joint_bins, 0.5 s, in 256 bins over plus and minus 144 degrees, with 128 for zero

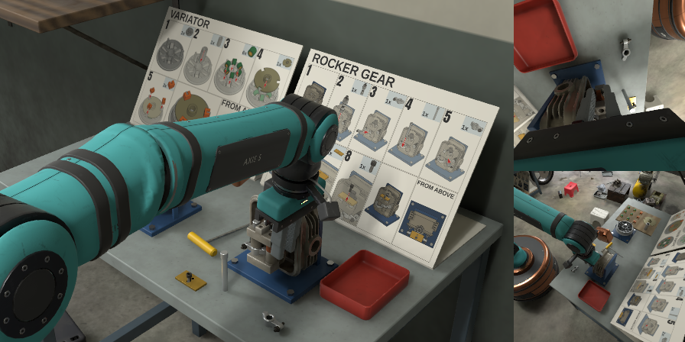R joints -8 9 97 8 73 -81, 733 130 95, 1 14 -99, -100 4 0, 17. Camera -2 -428 756, 67 56 -49, 64 -77 0

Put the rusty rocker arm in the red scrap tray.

128 128 128 128 128 128 0
